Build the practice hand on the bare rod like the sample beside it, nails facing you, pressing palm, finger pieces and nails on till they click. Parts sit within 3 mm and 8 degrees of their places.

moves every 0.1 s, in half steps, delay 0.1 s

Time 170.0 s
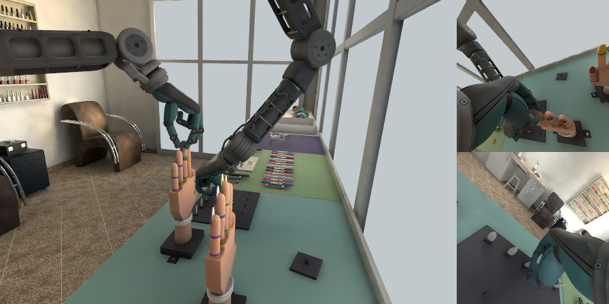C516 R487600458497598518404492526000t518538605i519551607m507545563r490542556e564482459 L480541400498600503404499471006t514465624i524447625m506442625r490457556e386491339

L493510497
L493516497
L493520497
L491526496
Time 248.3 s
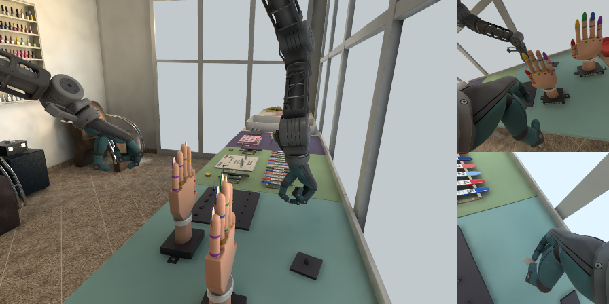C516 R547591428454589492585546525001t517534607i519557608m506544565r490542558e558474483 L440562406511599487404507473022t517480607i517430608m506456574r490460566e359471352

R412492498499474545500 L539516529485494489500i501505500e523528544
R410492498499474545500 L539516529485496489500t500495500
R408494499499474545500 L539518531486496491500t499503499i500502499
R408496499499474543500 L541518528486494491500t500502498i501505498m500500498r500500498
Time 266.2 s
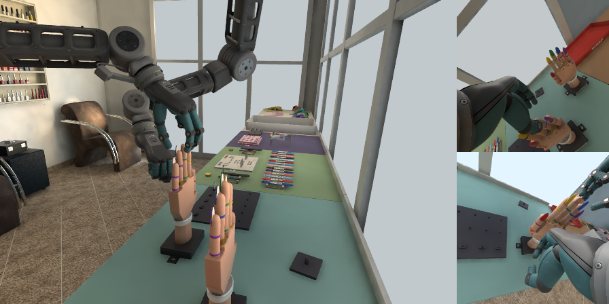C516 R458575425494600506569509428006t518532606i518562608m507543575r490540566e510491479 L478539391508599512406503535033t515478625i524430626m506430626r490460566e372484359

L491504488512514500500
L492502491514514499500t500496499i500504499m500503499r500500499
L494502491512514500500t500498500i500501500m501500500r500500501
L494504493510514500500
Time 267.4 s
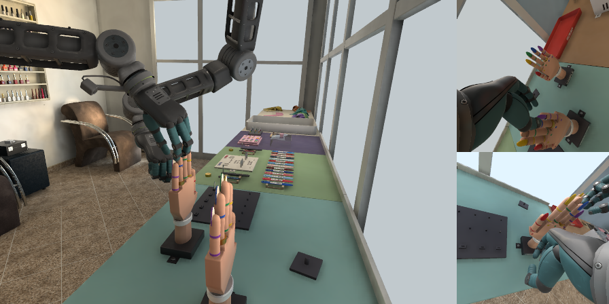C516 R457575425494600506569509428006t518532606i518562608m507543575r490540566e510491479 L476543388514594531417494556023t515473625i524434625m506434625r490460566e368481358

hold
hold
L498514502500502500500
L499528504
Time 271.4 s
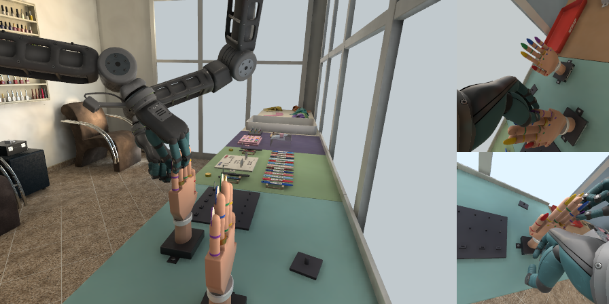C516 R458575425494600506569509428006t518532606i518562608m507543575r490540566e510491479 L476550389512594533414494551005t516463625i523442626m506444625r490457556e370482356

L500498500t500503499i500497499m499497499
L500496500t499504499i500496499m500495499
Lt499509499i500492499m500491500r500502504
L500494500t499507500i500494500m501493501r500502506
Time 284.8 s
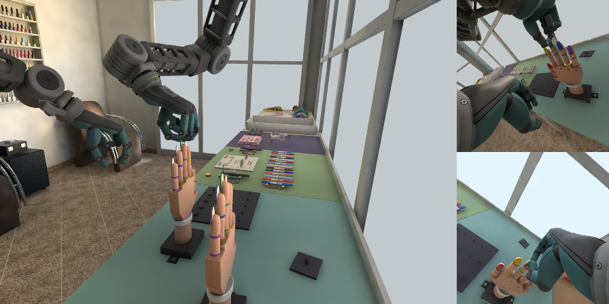C516 R478541399507600498597492479000t517538605i519551607m507544563r490543556e489486480 L433556409509599508421512440025t516474624i523433625m506434626r490460566e362468329

R502502498
R502504498
R500506500
hold
hold
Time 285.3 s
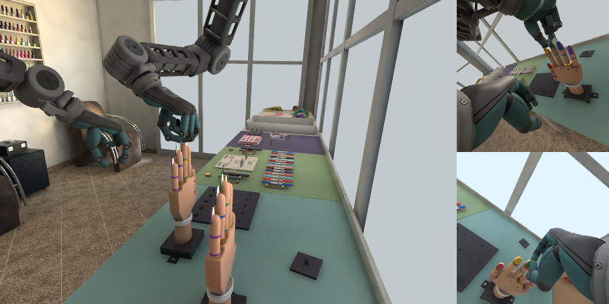C516 R478542399507600498597492479000t518538605i519551607m507544563r490543556e489486480 L433556409509599508421512440025t516474624i523433625m506434626r490460566e362468329

hold
R500504500
R500508500
R500510502
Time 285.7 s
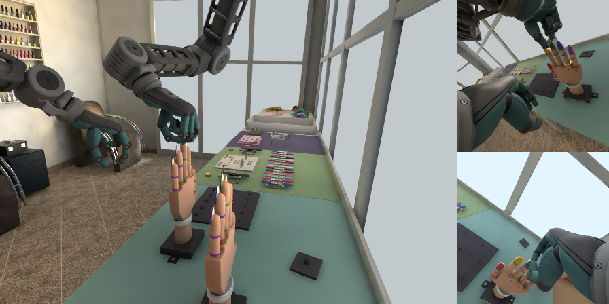C516 R478542399507600498597492479000t517538605i519551607m507544563r490543556e489486480 L433556409509599508421512440025t516474624i523433625m506434626r490460566e362468329

R503512504
hold
R500508502t502507498i501494498m500501499
R500504500
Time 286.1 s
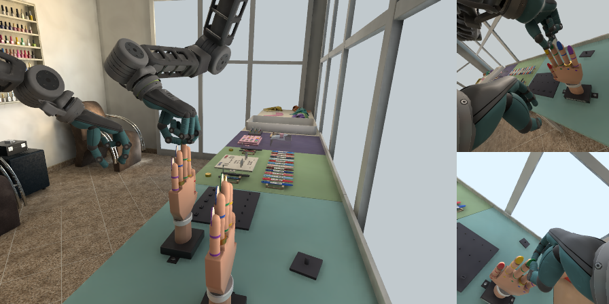C516 R478543399507600498597492479000t517538605i520551606m507544563r490543556e489486480 L433556409509599508421512440025t516474624i523433625m506434626r490460566e362468329

R500498500
hold
R500500500
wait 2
Rt501503498i500497498
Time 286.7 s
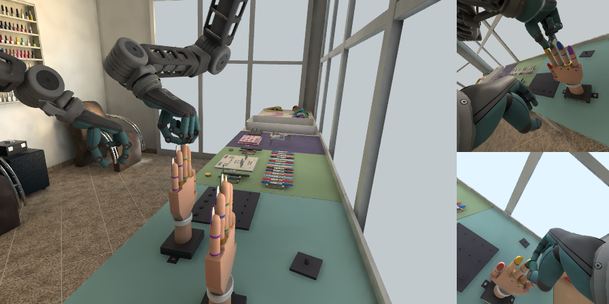C516 R478542399507600498597492479000t517538606i519551607m507545562r490543556e489487480 L433556409509599508421512440025t516474624i523433625m506434626r490460566e362468329

Rt500500499i500499500
Rt500498500i500502500
Rt500496500i500505500
R500502500t501492501i499511500m500500502r500499502
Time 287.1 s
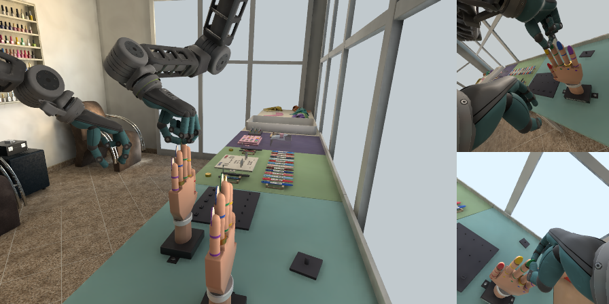C516 R478542399507600498597492479000t517536606i519552607m507545562r490543556e489487480 L433556409509599508421512440025t516474624i523433625m506434626r490460566e362468329

Ri499510500m500499506r500499505
R500500500t501498501r500499505
Rt500501500i499502501m499500506r500499506
Rm499500506r500499505
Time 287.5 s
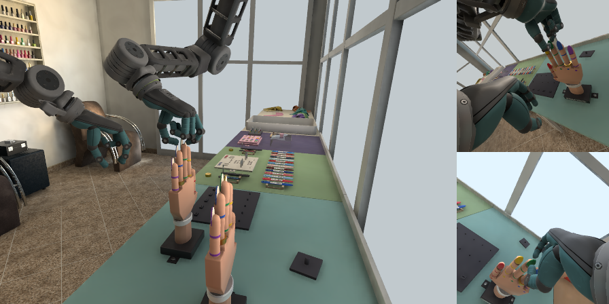C516 R478543399507600498597492479008t518530607i518562607m507544568r490542561e489487480 L433556409509599508421512440025t516474624i523433625m506434626r490460566e362468329

R500498500r500499504
R500492500m500499504
R500484500m500500502r500500501
R502480500m500500501r500500501
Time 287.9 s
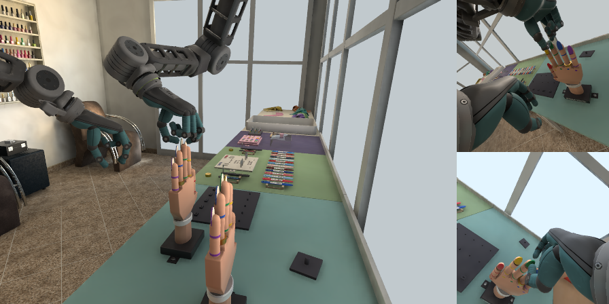C516 R478541399507600498597493479006t517531606i518563608m506544573r490540565e489486480 L433556409509599508421512440025t516474624i523433625m506434626r490460566e362468329

R508480500500500502500
R514484499501500504500
R516494499
R512502500500500502500
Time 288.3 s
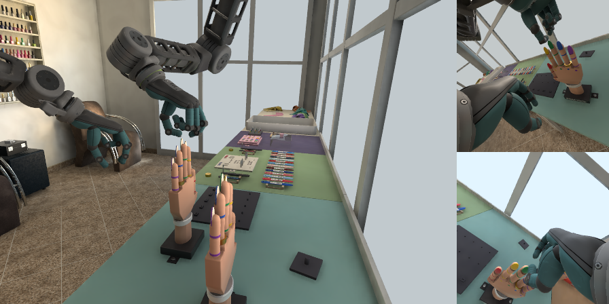C516 R480537399505600498598494479006t517531606i518563608m506544574r490540566e489486481 L433556409509599508421512440025t516474624i523433625m506434626r490460566e362468329

R506508501
R502512500
R498512500
R494514501
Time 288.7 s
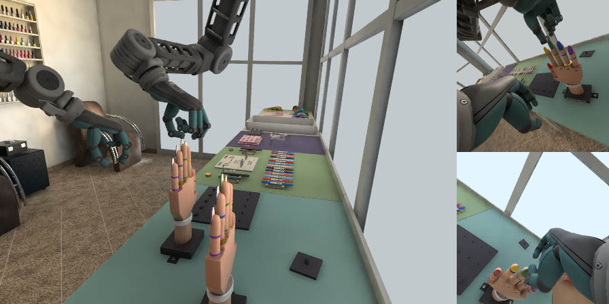C516 R481539399505600498598495479005t517532605i518563608m506544574r490540566e490486481 L433556409509599508421512440025t516474624i523433625m506434626r490460566e362468329

R494516501
R496516501t500498503
R498514502t500496504
R502508502
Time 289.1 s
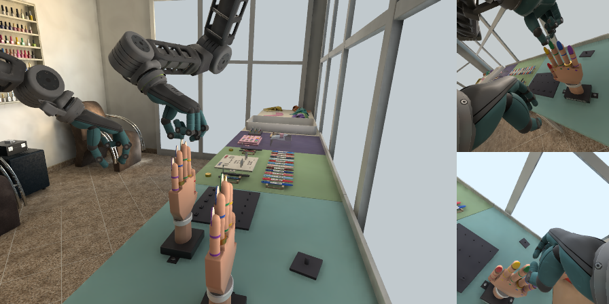C516 R480540399504600498598495479002t517536602i518563608m506544574r490540566e490486481 L433556409509599508421512440025t516474624i523433625m506434626r490460566e362468329

R508500498t500494506
R510492498t500493506
R506490499t500493506
R502490500
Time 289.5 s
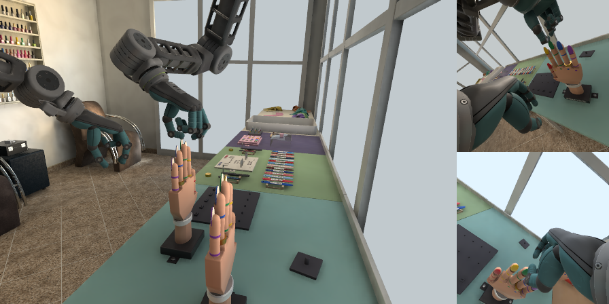C516 R482539399504600499598495479007t518531607i518563608m506544574r490540566e490486481 L433556409509599508421512440025t516474624i523433625m506434626r490460566e362468329

hold
Rt500502499
Rt500504497
hold
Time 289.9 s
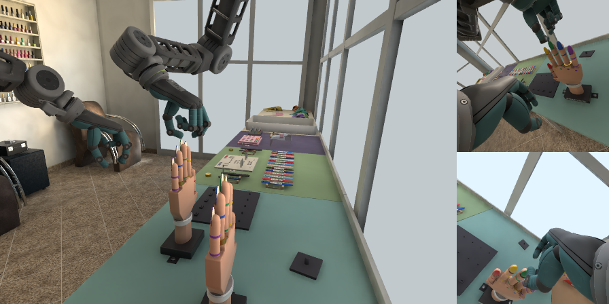C516 R482538399505600499598495479009t517528609i518563608m506544574r490540566e490486481 L433556409509599508421512440025t516474624i523433625m506434626r490460566e362468329

R500486500t500499498i500503499
R500462502
R501446514t499493500i499506500
R505440534i499505500e492468540
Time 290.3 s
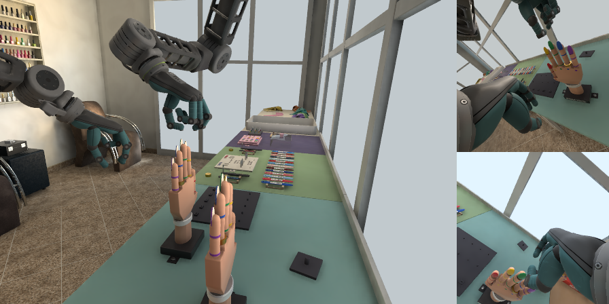C516 R482532399505600498598495479010t517529606i518565607m506544574r490540566e490486482 L433556409509599508421512440025t516474624i523433625m506434626r490460566e362468329

R508444558t499492501i499507500e497450562
R510456578t500495500e521448571
R515472591t499493500i499507500
R516484599
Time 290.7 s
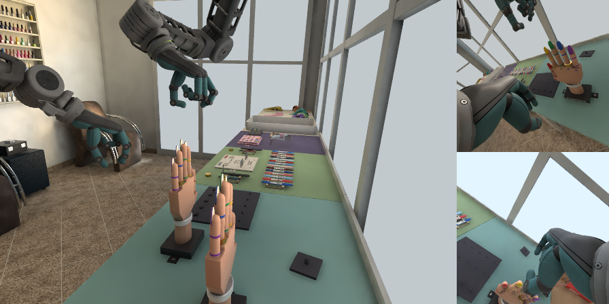C516 R484521413504600498598495479022t517521607i517573608m506544574r490540566e491477494 L433556409509599508421512440025t516474624i523433625m506434626r490460566e362468329

R515492603t499494501i499506501
R513498603
R513500593t500498501
R512500579
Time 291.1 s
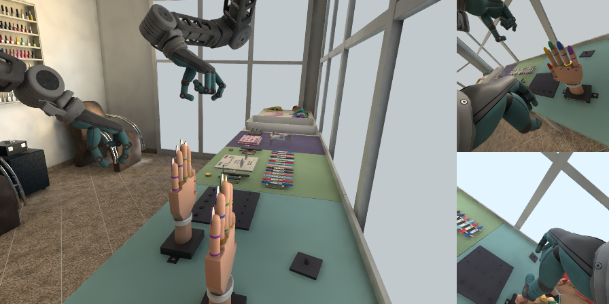C516 R487520435504600498598495479032t516515608i516579609m506544574r490540566e507464508 L433556409509599508421512440025t516474624i523433625m506434626r490460566e362468329

R509500553
R505500523
hold
hold
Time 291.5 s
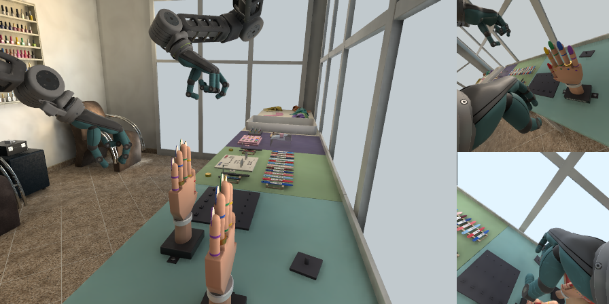C516 R489520445505600498598495479032t516515608i516579609m506544574r490540566e517457513 L433556409509599508421512440025t516474624i523433625m506434626r490460566e362468329

hold
hold
hold
hold
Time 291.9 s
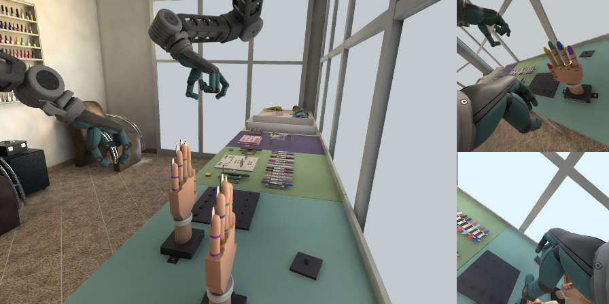C516 R489520445505600499598495479032t516515608i516579609m506544574r490540566e517457513 L433556409509599508421512440025t516474624i523433625m506434626r490460566e362468329

hold
hold
hold
hold
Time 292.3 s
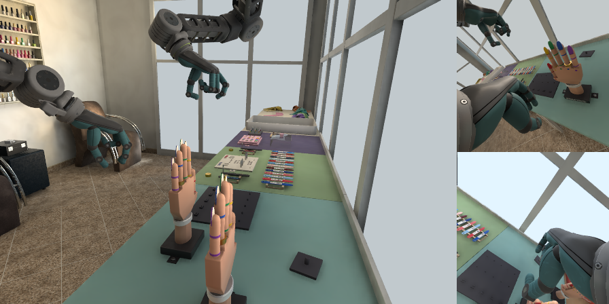C516 R489520445505600499598495479032t516515608i516579609m506544574r490540566e517457513 L433556409509599508421512440025t516474624i523433625m506434626r490460566e362468329

done
